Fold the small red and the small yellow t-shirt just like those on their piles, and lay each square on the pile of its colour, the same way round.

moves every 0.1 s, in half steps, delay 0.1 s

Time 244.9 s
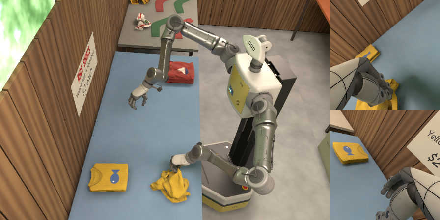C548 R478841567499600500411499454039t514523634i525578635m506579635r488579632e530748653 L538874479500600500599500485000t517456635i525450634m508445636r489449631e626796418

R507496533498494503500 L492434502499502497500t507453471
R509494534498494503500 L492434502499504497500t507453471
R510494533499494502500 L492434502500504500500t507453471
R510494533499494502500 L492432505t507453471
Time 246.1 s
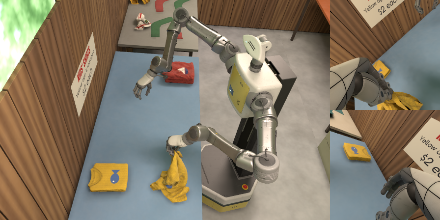C548 R485839589492600494421490439039t514523634i525578635m506579635r488579632e544751680 L530829480500600500597499477000t517456635i525450634m508445636r489449631e624766418

R518498535498490503500e525508532 L488438519500506500500t507453471
R518498535496490502500e526508533 L487438525500508500500t507453471
R520500536496490502500e528506534 L486440529500508500500t507453471
R521500535495488504500e529504533 L487442532500508500500t507453471
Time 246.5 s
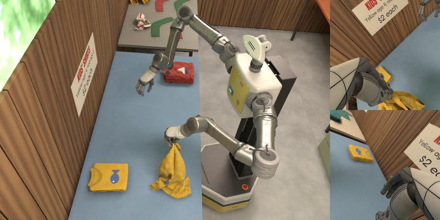C548 R487839596490599492426487434039t514523634i525578635m506579635r488579632e549753687 L527818484501600500596499472000t517456635i525450634m508445636r489449631e621762420

R519500533495488504500e528506530 L487444535499508502500t507453471
R522500533498488503500e526510526 L487444535499508502500t507453471
R523498531498490503500e528506527 L488446537500508500500t507453471
R521498530496490502500 L489446540500508500500t507453471
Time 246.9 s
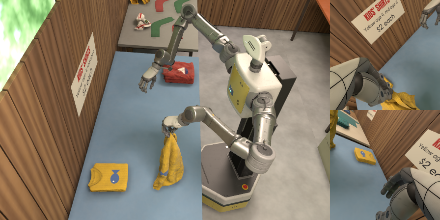C548 R491839603488599488432483428039t514523634i525578635m506579635r488579632e556754694 L524806491500600499594500466000t517456635i525450634m508445636r489449631e615757423

R520500532496488502500 L489448540500508500500t507453471
R520500532495488504500 L488450542502510501500t507453471
R521498530495490504500 L488450542500510500500t507453471
R523500531494490501500 L489450543500508500500t507453471
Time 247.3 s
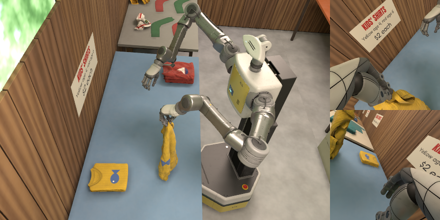C548 R496839610486598484440479423039t514523634i525578635m506579635r488579632e565756702 L520793501500600500591500459000t517456635i525450634m508445636r489449631e605752428

R523500531494490501500 L490448541500508500500t507453471e466472528
R521500530495490504500 L489448540500510500500t507453471
R522498528494490506500 L490448541501510503500t507453471
R522500528493490503500 L490450541501508503500t507453471
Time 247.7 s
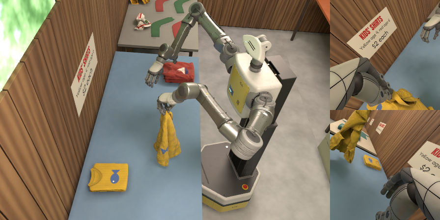C548 R500839617485597479447474419039t514523634i525578635m506579635r488579632e573758707 L517782510500600499588499453000t517456635i525450634m508445636r489449631e598746434

R522502528493490503500 L490450541500508500500t507453471
R521502527492490505500 L490450541500510500500t507453471
R521504527492490505500 L492452542500510500500t507453471
R523504527492490505500 L494454543500508500500t507453471
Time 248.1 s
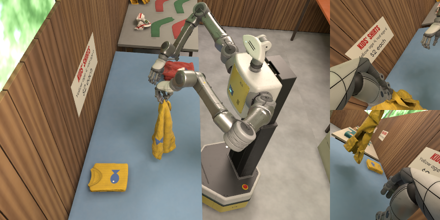C548 R505840623484595472454468417039t514523634i525578635m506579635r488579632e580760711 L515771520500600500585500447000t517456635i525450634m508445636r489449631e591741441

R524504525491492504500 L493454545502508501500t507453471
R523506524491492504500 L494454546502510501500t507453471
R519506522493492503500 L495458542499508502500t507453471
R517504518493492503500 L495466535500506500500t507454471
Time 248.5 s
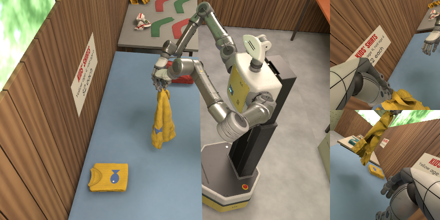C548 R509841629483592465461461417039t514523634i525578635m506579635r488579632e585760713 L512762531500600500581500441000t517456635i525450634m508445636r489449631e584737449

R516502512494494501500 L497474527500506500500t507454471e483484527
R512502508496496502500 L500482519t507454471
R508500503 L502488508502502501500t507454471
R504498500 Lt507454472
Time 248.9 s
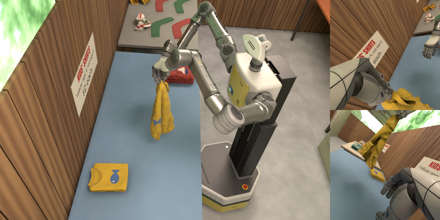C548 R511842632483590461465457417039t514523634i525578635m506579635r488579632e587760714 L511757537500600499579499438000t517456635i525450634m508445636r489449631e582734453

L502498497t507454472
Lt507454472
Lt507454471
Lt507454471
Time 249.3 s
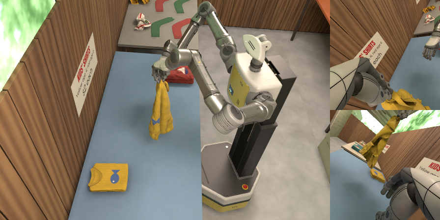C548 R511842632483590461465457417039t514523634i525578635m506579635r488579632e587760714 L511757536500600500579500438000t517456635i525450634m508445636r489449631e582734453

R504498498 Lt507454472
R504498493 L506498494t507454472
Lt507454472
Lt507454471
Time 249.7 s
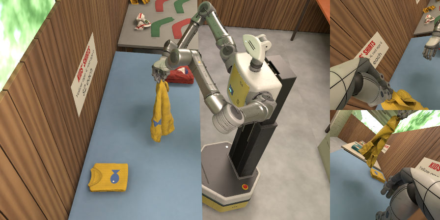C548 R511842632483590461465457417039t514523634i525578635m506579635r488579632e587760714 L511757536500600500579500438000t517456635i525450634m508445636r489449631e582734453

Lt507454471
Lt507454472
Lt507454472
Lt507454472
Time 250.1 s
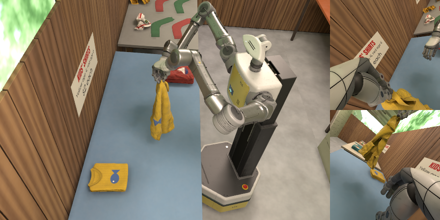C548 R511842631483590461465457417039t514523634i525578635m506579635r488579632e587760714 L511757536500600500579500438000t517456635i525450634m508445636r489449631e582734453

Lt507454471
Lt507454471
Lt507454472
Lt507454472
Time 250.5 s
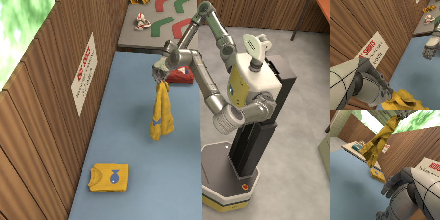C548 R512842631483590461465457417039t514523634i525578635m506579635r488579632e587760714 L511757536500600500579500438000t517456635i525450634m508445636r489449631e582734453

Lt507454472
Lt507454471
Lt507454471
Lt507454472
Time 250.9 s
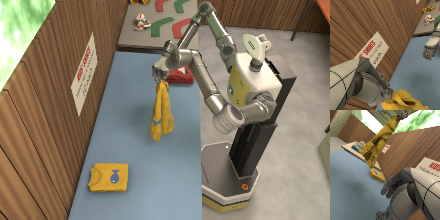C548 R511842631483590461465457417039t514523634i525578635m506579635r488579632e587760714 L511757536500600500579500438000t517456635i525450634m508445636r489449631e582734453

Lt507454472
Lt507454472
Lt507454471
Lt507454471
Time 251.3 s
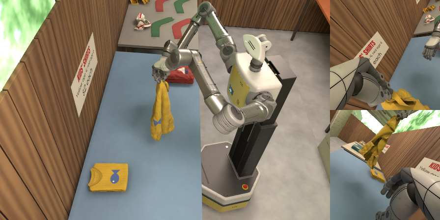C548 R511842631483590461465457417039t514523634i525578635m506579635r488579632e587760714 L511757536500600500579500438000t517456635i525450634m508445636r489449631e582734453

Lt507454472
Lt507454472
Lt507454472
Lt507454471
Lt507454471
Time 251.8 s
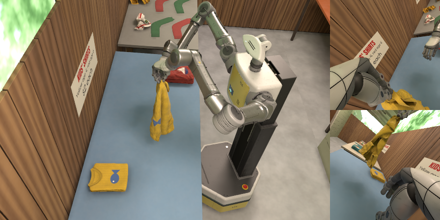C548 R511842631483590461465457417039t514523634i525578635m506579635r488579632e587760714 L511757536500600500579500438000t517456635i525450634m508445636r489449631e582734453

L506498506t507454472
L506498516t507454472
L507500530500502500500t507454472
L510500544t507454471
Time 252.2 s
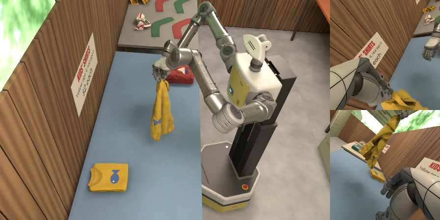C548 R512842631483590461465457417039t514523634i525578635m506579635r488579632e587760714 L512757539500600500579500438000t517456635i525450634m508445636r489449631e581734454

L511502557500502500500t507454471
L513502565499504502500t507454472
L514504568t507454472e476488544
L514508568500504500500t507454472e475490546
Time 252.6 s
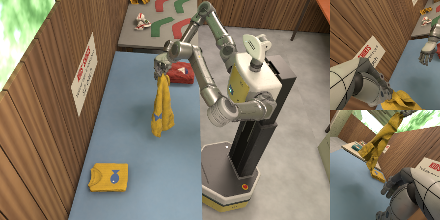C548 R511842631483590461465457417039t514523634i525578635m506579635r488579632e587760714 L514758554500600499577500436000t517456635i525450634m508445636r489449631e576731463

L512510570t507454471e473496547
L511514569502502501500t507454471e473498547
L510516566502502501500t507454472e474498548
L510520566t507454472
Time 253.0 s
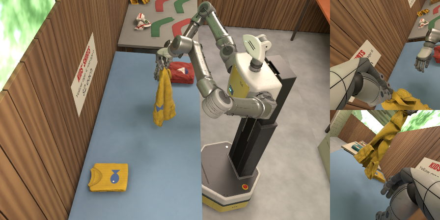C548 R511842631483590461465457417039t514523634i525578635m506579635r488579632e587760714 L515761570500600499576499435000t517456635i525450634m508445636r489449631e570730473

L510526563t507454472
L509532560t507454472
L507542552t507454471
L506552542t507454471
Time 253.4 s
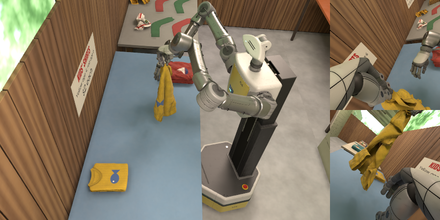C548 R512842631483590461465457417039t514523634i525578635m506579635r488579632e587760714 L516767582500600499576500435000t517456635i525450634m508445636r489449631e566731481

L506560528t507454472
L505566515t507454472e482530510
L503564495t507454472e488530492
L504564474t507454472
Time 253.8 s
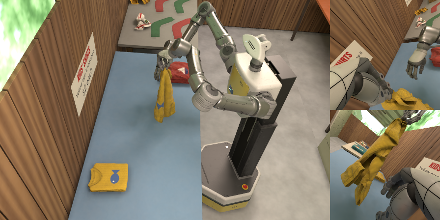C548 R511842631483590461465457417039t514523634i525578635m506579635r488579632e587760714 L517781588500600499576500435000t517456635i525450634m508445636r489449631e562736485

L504558457500498500500t507454471
L502552449t507454471
L503550447500496500500t507454472
L504548446t507454472
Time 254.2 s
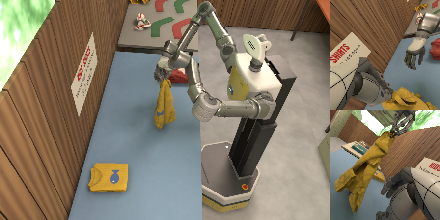C548 R511842631483590461465457417039t514523634i525578635m506579635r488579632e587760714 L517796577500600500577500436000t517456635i525450634m508445636r489449631e562746474

L504546446500496500500t507454472
L504548446t507454471
L503550447498496499500t507454471
L501552451t507454472e511530464
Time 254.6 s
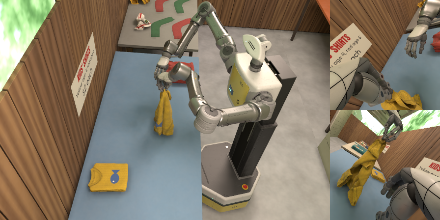C548 R512842631483590461465457417039t514523634i525578635m506579635r488579632e587760714 L517807566500600499579500438000t517456635i525450634m508445636r489449631e564754464

L503536466500498500500t507454472e509522475
L504512486t507454472e504508490
L504500498t507454471
Lt507454471
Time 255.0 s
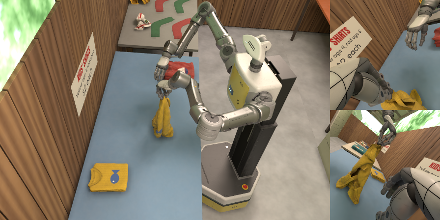C548 R512842631483590461465457417039t514523634i525578635m506579635r488579632e587760714 L517812561500600500579500439000t517456635i525450634m508445636r489449631e566756461

Lt507454472
L501506491t507454472
L501526472500498500500t507454472
L502546456500496500500t507454471
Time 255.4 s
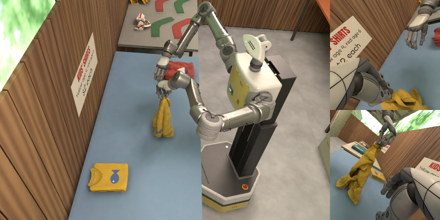C548 R511842632483590461465457417039t514523634i525578635m506579635r488579632e587760714 L517813560500600499579499439000t517456635i525450634m508445636r489449631e566756460

L503554450500496500500t507454471
L503554450500496500500t507454472
L502552452500496500500t507454472
L503552454500496500500t507454472
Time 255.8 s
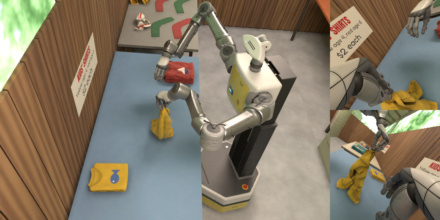C548 R511842631483590461465457417039t514523634i525578635m506579635r488579632e587760714 L517827548500600499581499442000t517456635i525450634m508445636r489449631e571767451

L502554452500496500500t507454472
L501554451500496500500t507454471
L502552449500496500500t507454471e524532470
L503552450500496500500t507454472e525534471
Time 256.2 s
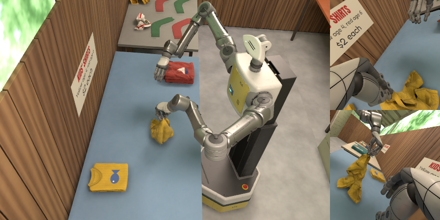C548 R511842631483590461465457417039t514523634i525578635m506579635r488579632e587759714 L517839538501600500583499444000t517456635i525450634m508445636r489449631e576775444

L502552452499496502500t507454472e523536475
L502554452499496502500t507454472e524532477
L502552449500494500500t507454472
L501552451502494501500t507454472
